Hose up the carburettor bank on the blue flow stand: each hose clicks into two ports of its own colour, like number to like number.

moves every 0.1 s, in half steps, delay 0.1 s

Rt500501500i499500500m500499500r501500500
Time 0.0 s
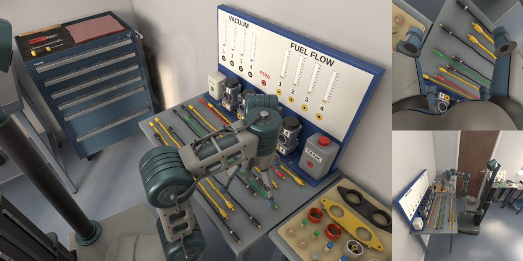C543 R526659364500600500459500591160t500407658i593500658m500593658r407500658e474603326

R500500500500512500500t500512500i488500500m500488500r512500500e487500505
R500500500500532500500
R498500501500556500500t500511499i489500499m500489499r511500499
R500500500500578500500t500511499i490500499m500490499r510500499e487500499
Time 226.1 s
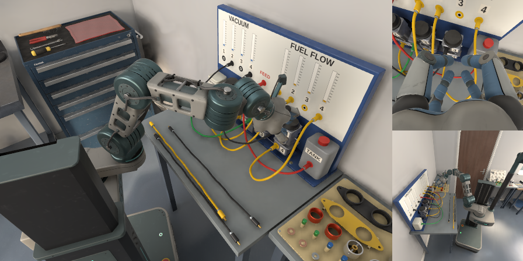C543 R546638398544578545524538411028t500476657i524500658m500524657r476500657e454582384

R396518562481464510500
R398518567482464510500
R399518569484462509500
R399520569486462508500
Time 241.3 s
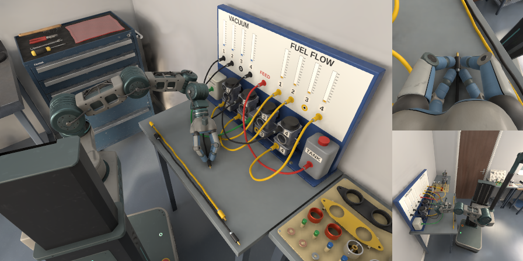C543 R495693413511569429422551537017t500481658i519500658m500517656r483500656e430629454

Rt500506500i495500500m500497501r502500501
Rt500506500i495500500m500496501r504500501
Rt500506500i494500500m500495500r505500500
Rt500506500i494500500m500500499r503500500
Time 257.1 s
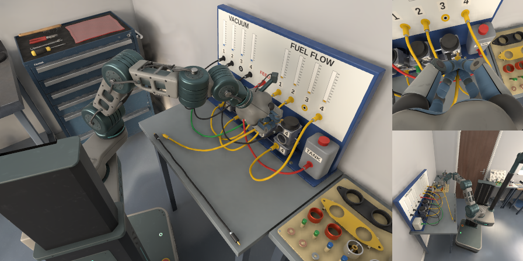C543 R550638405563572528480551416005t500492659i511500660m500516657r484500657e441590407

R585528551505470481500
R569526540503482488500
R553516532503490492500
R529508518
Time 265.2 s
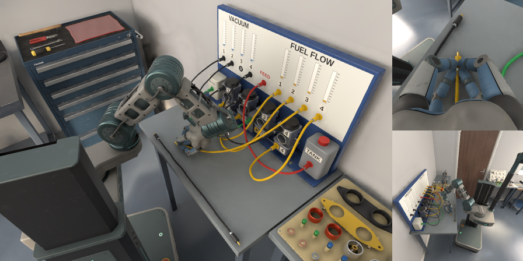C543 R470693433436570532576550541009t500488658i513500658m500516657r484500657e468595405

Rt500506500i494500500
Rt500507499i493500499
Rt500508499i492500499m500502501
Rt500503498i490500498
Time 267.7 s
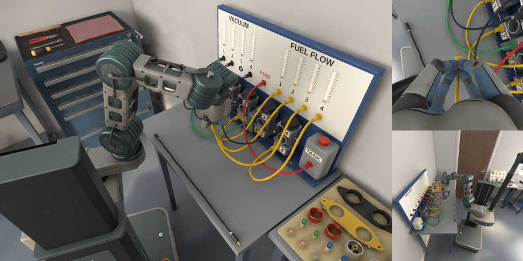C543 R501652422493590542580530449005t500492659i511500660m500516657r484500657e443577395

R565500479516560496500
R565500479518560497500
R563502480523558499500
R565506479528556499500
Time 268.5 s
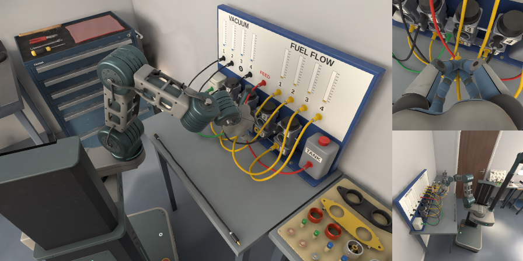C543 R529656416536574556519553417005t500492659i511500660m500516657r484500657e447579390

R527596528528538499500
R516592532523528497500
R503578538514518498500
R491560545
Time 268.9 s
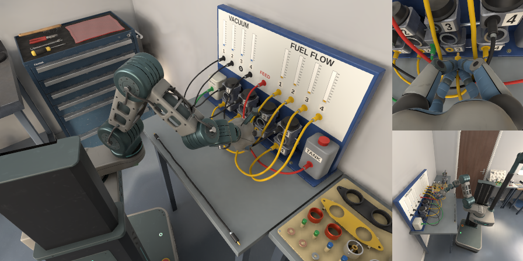C543 R537676422553562558496570429005t500492659i511500660m500516657r484500657e458586389

R484538550
R483520546
R487508531
hold
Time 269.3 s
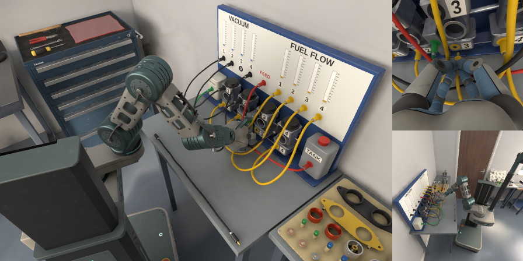C543 R534683430554561558495571430005t500492659i511500660m500516657r484500657e460588392

hold
hold
hold
hold
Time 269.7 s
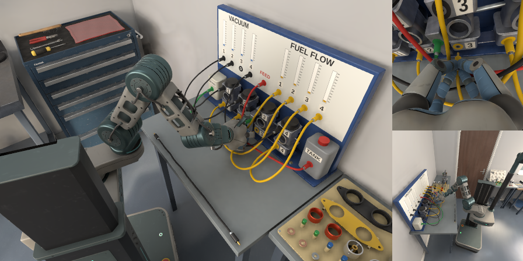C543 R534683431554561558495571430005t500492659i511500660m500516657r485500657e460587393

hold
hold
hold
R507500510501500502500
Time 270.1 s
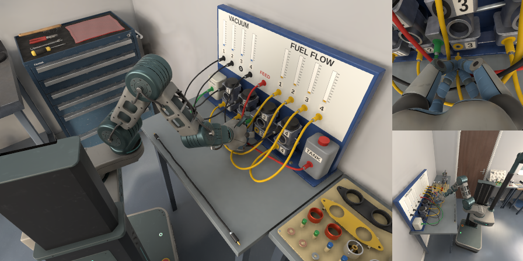C543 R534683432554561558495571430005t500492659i511500660m500516657r485500657e460587393

R515500515499500503500
R519500518
R518500516499500503500
R515500515
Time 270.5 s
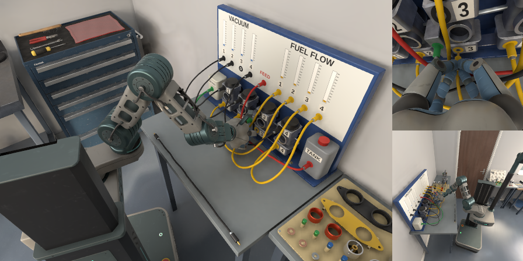C543 R536683434554562557494570429005t500492659i511500660m500516657r485500657e461588395

R513498514
R507498512
hold
hold
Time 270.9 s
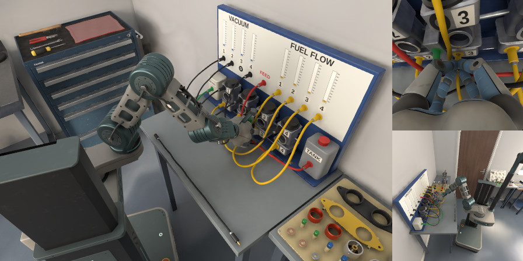C543 R538683435553563557493570429005t500492659i511500660m500516657r485500657e461588397

hold
R513500514
R521498519
R524498520
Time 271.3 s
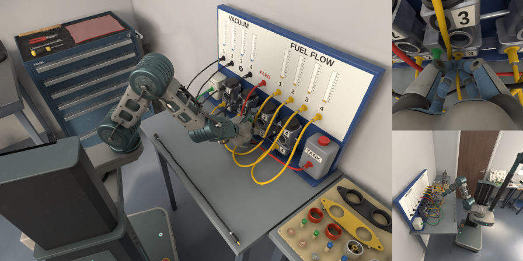C543 R539683436553563556492570429005t500492659i511500660m500516657r485500657e462589397

R527496523
hold
hold
hold
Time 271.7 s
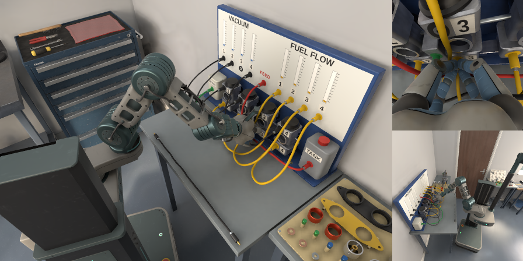C543 R541683437552564556492569428006t500492659i511500660m500517657r485500657e463589398

hold
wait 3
R506500508t500507496i489500494m500494498r505500498
R496500502t500498498i498500496m500499499r500500499
R496498502t500488498i509500497m500505500r494500500
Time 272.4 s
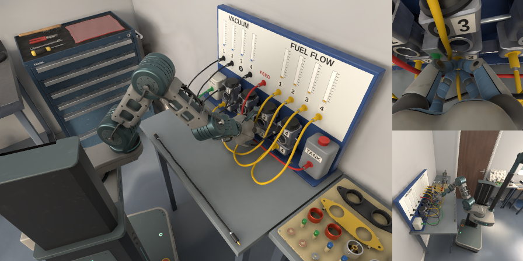C543 R540683436553564556492569428006t500492659i511500660m500516657r485500656e462589398

R496492502t500485499i512500498m500507501r492500501
R488482498502498499500t500486499m500507501r491500501
R479470492t500490500m500506501r490500503
R470446485498494501500t500493500i503500500m500505501r490500503
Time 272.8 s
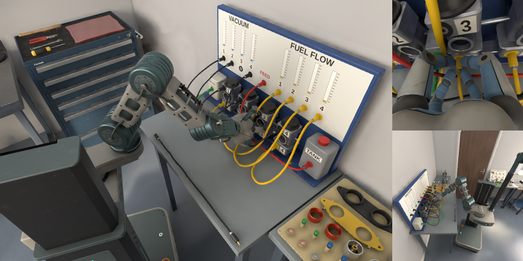C543 R539681436553563557494570429027t500477657i522500658m500523657r481500656e461588398

R461422480494490501500m500501500r492500502
R458402477487480501500t500498500m500499500r497500501
R455396480483470501500r502500500
R441412490476460499500t500501501
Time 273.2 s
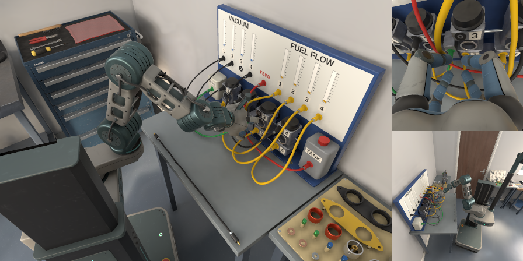C543 R530664431547566558501565424033t500473657i523500658m500525658r473500658e448580398

R424434504471452499500r503500499e439480509
R410462519470448500500t500503500
R404482525470448500500t500503500
R401494533471446499500
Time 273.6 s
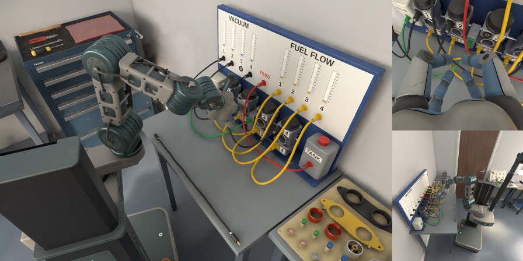C543 R513652432529578556529548417031t500474658i524500658m500524658r476500657e435576400

R400498536474446500500
R399500534479444502500
R399498534482442503500
R399500534484442504500
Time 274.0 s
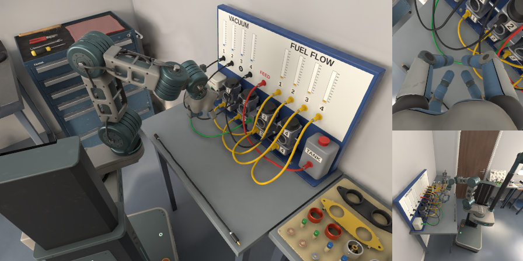C543 R492652439510587549560534428029t500476658i524500658m500524658r476500657e423575406

R400506530489442505500
R399524519499442509500
R403546502509444511500
R415568484518454512500
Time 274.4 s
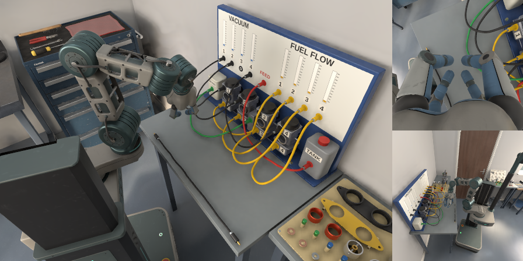C543 R467657443484588545585535461029t500476658i524500658m500524658r476500657e418575407

R428580474524464511500
R449570472522476510500e552498489
R466552477518486507500e549500512
R471542484513490505500e543504514
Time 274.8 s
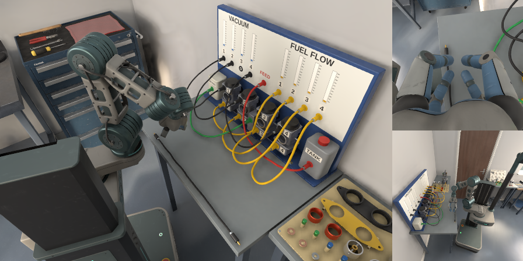C543 R456671438469578554588546484029t500476658i524500658m500524658r476500657e427575405

R473542483513490505500e543508499
R476542480513490505500e546512485
R477542482512490503500e544516475
R484528487507494501500e529512481
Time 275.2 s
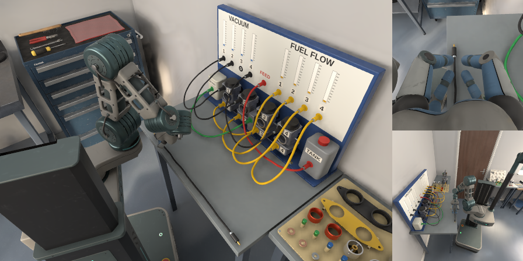C543 R451679435463571559586550494029t500476658i524500658m500524658r476500657e434576404

R493510494503498501500e510504493
hold
hold
R486502528
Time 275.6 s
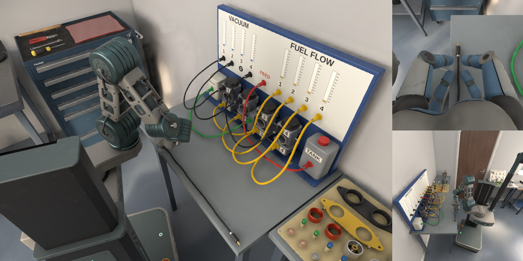C543 R449681433461569561586551497029t500476658i524500658m500524658r476500657e438578401

R471510554
R465530561500498500500
R474550546e512522523
R488552523e521528508
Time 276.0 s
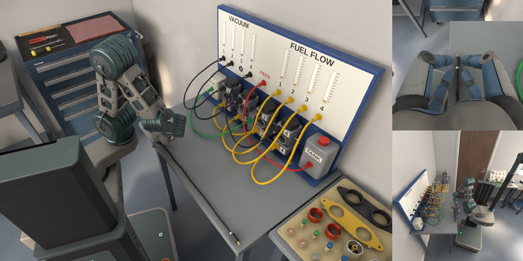C543 R443686443460569560586551498029t500476658i524500658m500524658r476500657e436579407

R495542509e520526500
R500524500
hold
Rt500505500i495500500m500499502r501500502
